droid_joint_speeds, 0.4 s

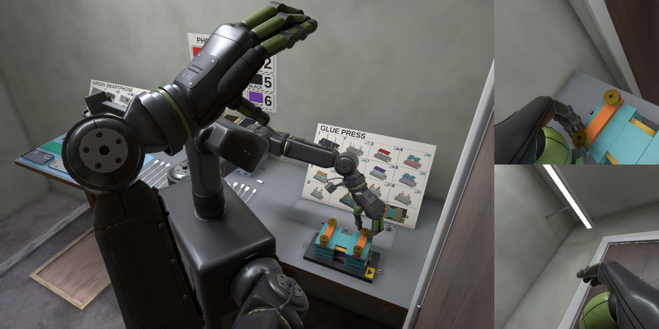R joints 52 139 51 91 -55 74 -140, 56 -199 770, 91 15 -39, 39 4 92, 96, tips 15 -12 123, 21 106 124, 4 106 125, -13 107 122, -28 104 102. L joints 87 26 -94 83 104 -50 -26, 519 2 107, 1 0 -100, -22 98 0, 18, tips 16 -31 124, 24 -65 125, 6 -61 125, -10 -43 56, -22 -41 51. Torso joints 445. Base. Camera -173 -555 920, 38 74 -55, 87 -49 -4

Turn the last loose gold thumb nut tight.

[0.00, 0.00, 0.00, 0.00, 0.00, 0.00, 0.00, 0.00, 0.000, 0.000, 0.000, 0.000, 0.000, 0.000, 0.000, 0.000, 0.000, 0.000, 0.000, 0.000, 0.000, 0.000, 0.000, -0.01, -0.02, 0.02, -0.01, 0.02, -0.03, -0.06, 0.97, 0.000, 0.000, 0.000, 0.000, 0.000, 0.000, 0.000, 0.000, 0.000, 0.000, 0.000, 0.000, 0.000, 0.000, 0.000, 0.000, 0.000, 0.000, 0.000]
